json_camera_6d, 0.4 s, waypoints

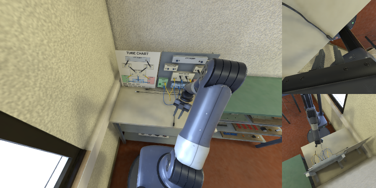R 269 165 707, -27 89 36, 76 42 -49, 27. Camera 1486, 0 -66 -75
{"arm": {"position": [0.269, 0.165, 0.707], "rotation": [0.589, -0.144, 0.795, 0.763, 0.423, -0.489], "gripper": 0.027}}

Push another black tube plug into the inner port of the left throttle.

{"arm": {"position": [0.261, 0.196, 0.702], "rotation": [0.410, -0.248, 0.878, 0.902, 0.249, -0.352], "gripper": 0.027}}
